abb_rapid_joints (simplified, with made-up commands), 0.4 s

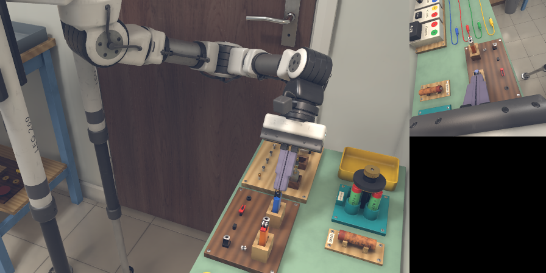R joints -51 66 76 116 81 81 39, 651 -176 90, -13 -63 -77, -98 20 0, 0. Torso joints 614. Camera 633 -784 606, -17 81 -57, 98 20 0
MoveAbsJ [-51.0,66.4,76.4,116.2,80.8,81.0,39.4], v10, fine, tool0;
g_MoveTo 0.4;
Set_torso [614.4];

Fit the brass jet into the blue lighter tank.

MoveAbsJ [-51.2,65.7,77.5,115.9,81.6,80.7,40.1], v20, fine, tool0;
g_MoveTo 0.2;
